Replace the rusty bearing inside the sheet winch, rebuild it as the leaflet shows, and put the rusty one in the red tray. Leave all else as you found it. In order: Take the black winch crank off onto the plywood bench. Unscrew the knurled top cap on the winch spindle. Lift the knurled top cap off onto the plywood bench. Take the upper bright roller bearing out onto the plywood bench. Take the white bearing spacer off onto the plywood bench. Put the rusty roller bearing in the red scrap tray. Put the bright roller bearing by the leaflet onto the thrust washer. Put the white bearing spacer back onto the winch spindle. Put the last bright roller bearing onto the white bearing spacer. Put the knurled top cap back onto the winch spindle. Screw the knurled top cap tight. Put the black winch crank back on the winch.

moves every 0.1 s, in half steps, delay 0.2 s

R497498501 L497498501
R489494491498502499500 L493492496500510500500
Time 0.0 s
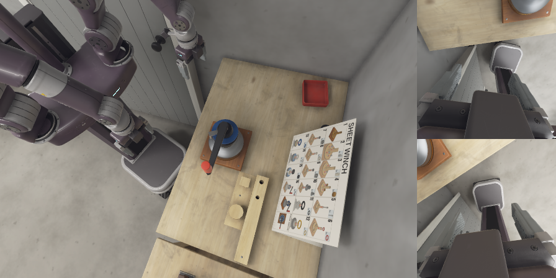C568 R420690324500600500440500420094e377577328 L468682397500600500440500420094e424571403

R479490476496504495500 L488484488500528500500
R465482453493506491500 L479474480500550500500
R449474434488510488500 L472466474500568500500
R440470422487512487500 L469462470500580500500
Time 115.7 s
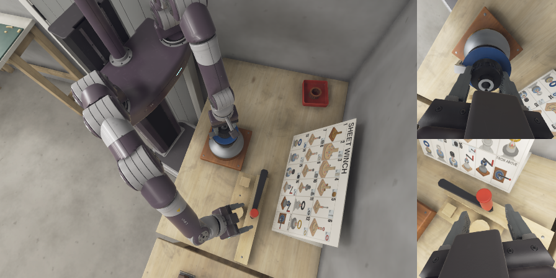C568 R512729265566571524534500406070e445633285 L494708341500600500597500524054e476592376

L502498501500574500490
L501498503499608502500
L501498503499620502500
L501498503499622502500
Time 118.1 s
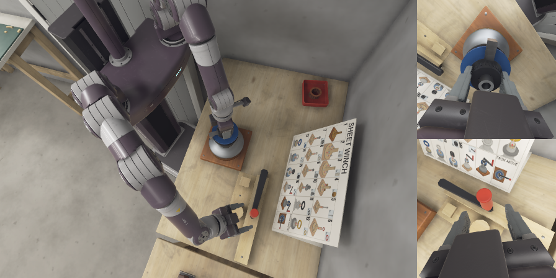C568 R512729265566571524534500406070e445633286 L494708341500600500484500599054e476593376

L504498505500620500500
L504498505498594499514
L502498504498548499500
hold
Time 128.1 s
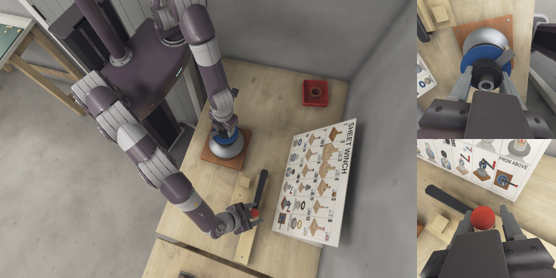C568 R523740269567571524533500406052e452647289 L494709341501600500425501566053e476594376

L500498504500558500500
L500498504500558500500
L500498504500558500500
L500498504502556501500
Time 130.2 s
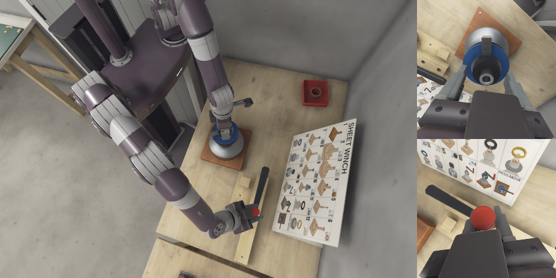C568 R523727269567571523533500406031e451635289 L495703341501600499490501600075e474591378

R474396528 L526470581501496503504
R458404543 L530480597502496501500
R449412551 L532482603503494499505
R442416554 L532482606502494501500
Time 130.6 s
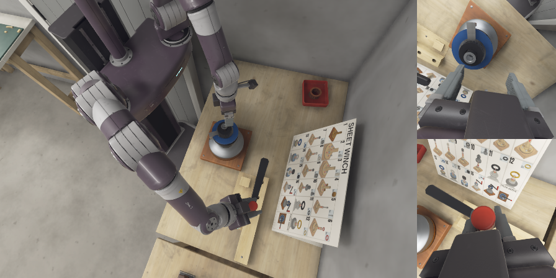C568 R519705272567571523533499406031e448615293 L499694354500600499488501599083e474582388

R441418556 L532484606502494501504
R440422557 L533484604503494499500
R436428560 L532484598503494499500
R430448565 L524486580
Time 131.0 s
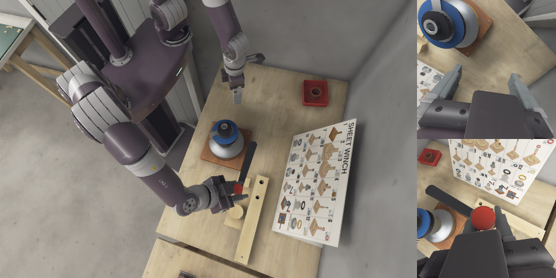C568 R507687283567571523533499405031e439595301 L506691375499600499484501599092e476577401

R423470570 L516490559503498499500
R425492567 L509496531
R435508557 L503498511
R458522538
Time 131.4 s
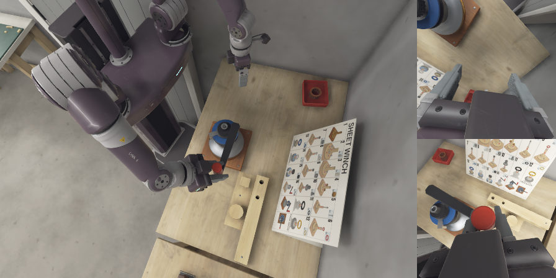C568 R492678296567571522533499405031e428581312 L511688390499600499482501598092e476574411

R479530520502498501500
R491522507
hold
hold
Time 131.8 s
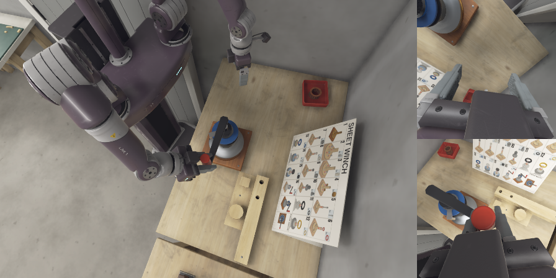C568 R485683302566571524534500406031e424580315 L511688391500600500482500598092e476574411

hold
hold
hold
R499504502
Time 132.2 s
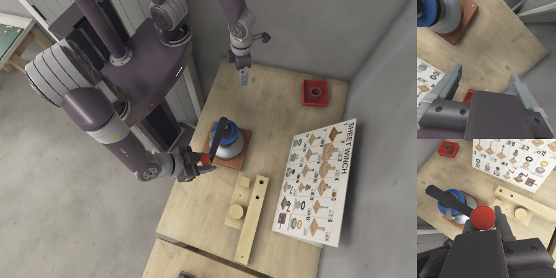C568 R484683302566571524534500406031e425580314 L511688391500600500482500598092e476574411

R499508502
R499510502
R498510503
R498510503
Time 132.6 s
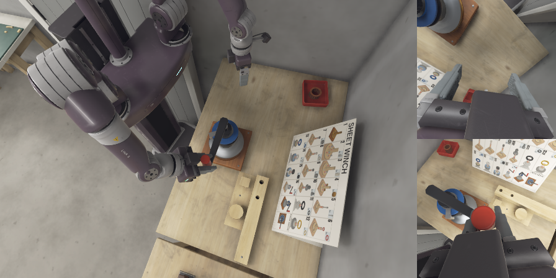C568 R485685302566571524534500406031e425581313 L511688391500600500482500598092e476574411

R499510502
R497510501
R497508501
R499504502
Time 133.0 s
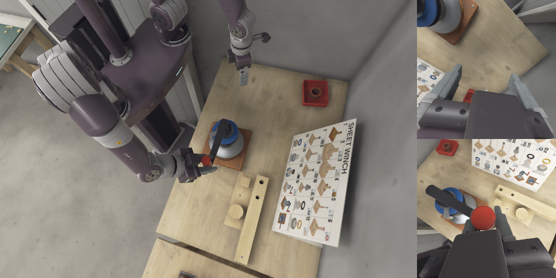C568 R485688302566571524534500406031e427584312 L511688391500600500482500598092e476574411

R498500503
hold
hold
R497502501
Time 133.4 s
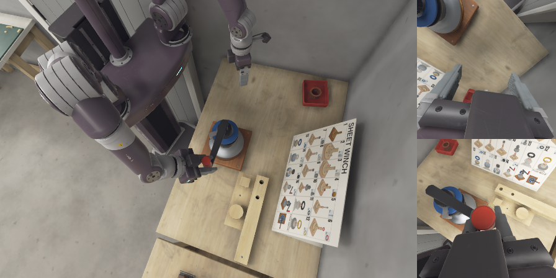C568 R485689302566571524534500406031e427584311 L511688391500600500482500598092e476574411

R499508502
R499510502
R499508502
R497508501504500498500
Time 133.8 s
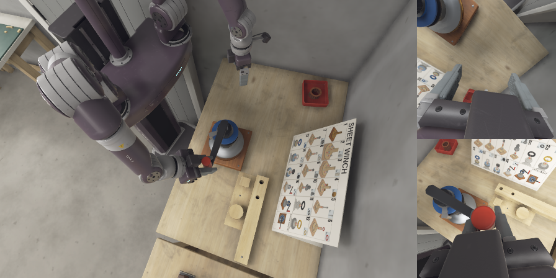C568 R485690302566571524534500406031e427585311 L511688391500600500482500598092e476574411

R496508500507500497500
R497508498507500497500
R497508498505500499525
hold
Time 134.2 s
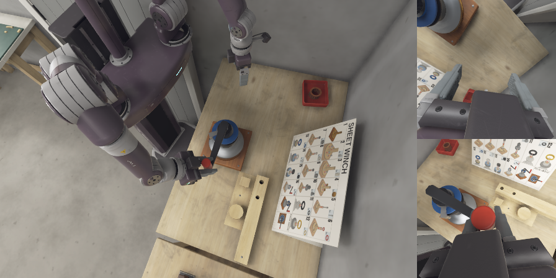C568 R484692302567569526534503406031e428588308 L511688391500600500482500598092e476574411

hold
hold
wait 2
R497496501500500500504
R488488497
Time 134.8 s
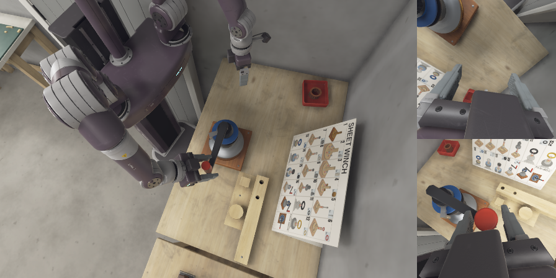C568 R484693302567569527534504406056e428589307 L511688391500600500482500598092e476574411

R476476493500500500515
R462458489
R451444485500500500531
R450432482
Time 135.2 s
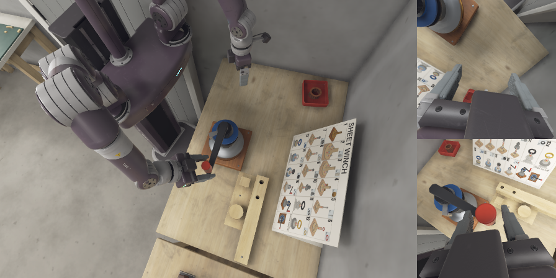C568 R481690300568569527534504406056e426587307 L511688391500600500482500598092e476574411

R457430486500498500507
R468444490
R480460495
R490478497
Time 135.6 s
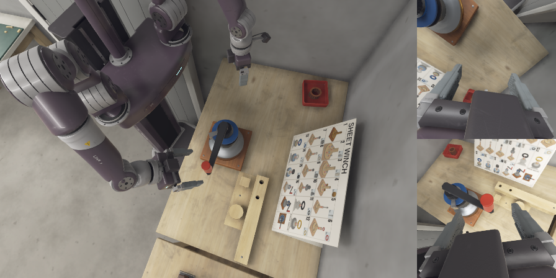C568 R471675296568569527534503406094e415576314 L511688391500600500482500598092e476574411

hold
R499498502
hold
hold
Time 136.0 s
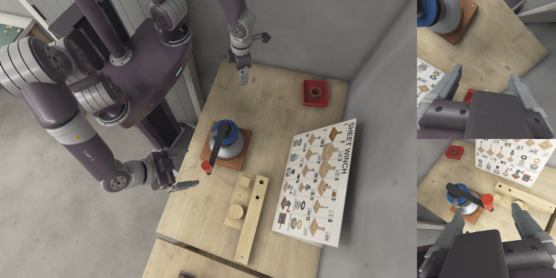C568 R470672296567569527534504406094e413575315 L511688391500600500482500598092e476574411

hold
hold
hold
hold
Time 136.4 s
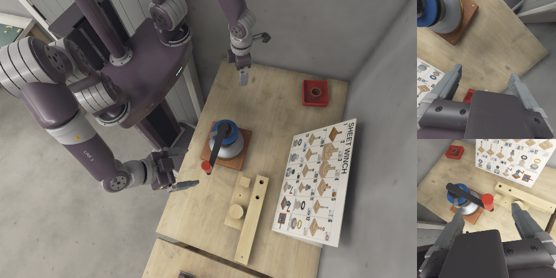C568 R470672296567569527534504406094e413575315 L511688391500600500482500598092e476574411

hold
hold
hold
hold
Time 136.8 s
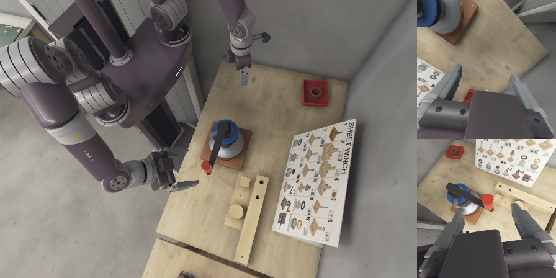C568 R470672296567569527534504406094e413575315 L511688391500600500482500598092e476574411

done
